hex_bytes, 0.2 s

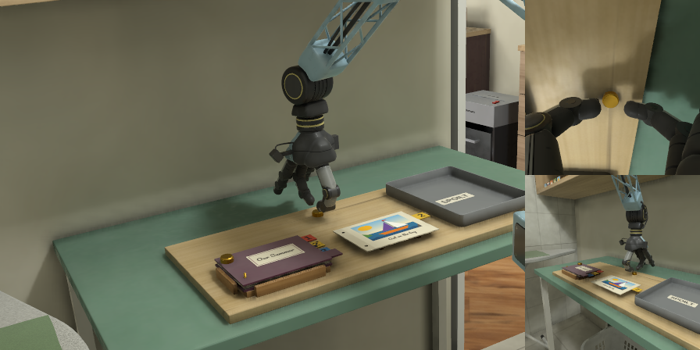R 73 534 1391, 0 100 0, -44 0 90, 29, tips 0 -27 158, 30 124 158, 0 26 160, -30 125 157. Camera 574, -3 31 95, 100 9 0

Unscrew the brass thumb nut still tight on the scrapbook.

8A87A46ED80080299BC76800800800800800800800800800800800800
